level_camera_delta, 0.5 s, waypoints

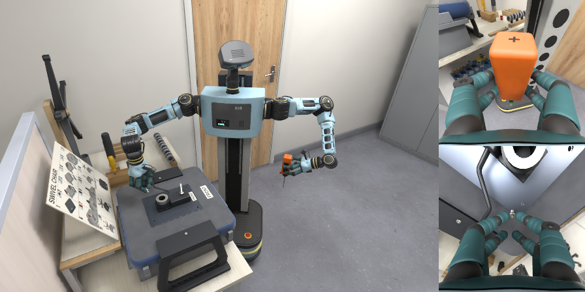R -343 714 830, 3 100 0, -42 2 -91, 8, tips 19 -11 131, 19 13 131, -19 7 130, -19 -15 131. L 353 820 1101, -85 40 34, 37 0 93, 35, tips 18 27 130, 19 -24 130, -19 -25 130, -19 26 131. Base. Camera 1635, -1 52 85, 100 2 0

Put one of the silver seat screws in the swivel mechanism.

R489520481499507504492t500502499i500497499r500500500 L500499500500500500486t500472489i503538480m503541477r503460480 B500500500
